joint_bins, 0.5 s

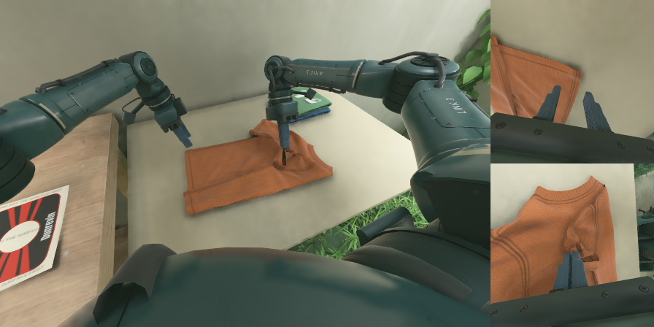R joints 89 49 -99 76 -71 106 126, 437 -323 42, -50 8 -86, -85 14 51, 2. L joints 88 -2 -90 42 104 -83 -53, 563 -56 61, -11 -27 -96, 99 -13 -8, 39. Torso joints 320. Base. Head -25 48. Camera 101 -33 426, 61 -28 -74, -42 -91 0

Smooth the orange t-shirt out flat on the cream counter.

125 123 127 124 123 124 120 40 128 128 128 128 128 128 128 90 128 128 128 128 128 128
